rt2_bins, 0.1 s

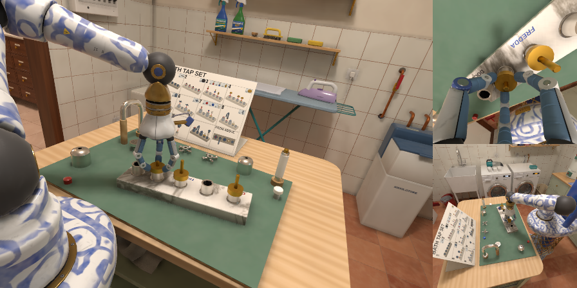R 408 10 85, -1 -1 -100, -87 -50 1, 34, tips 0 -24 146, 23 14 146, -21 12 146. Base. Camera -48 -334 440, 84 33 -44, 42 -90 13

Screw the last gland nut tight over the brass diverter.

0 128 128 128 128 128 128 187 128 127 128 129 128 128 128 128 128 128 128 128
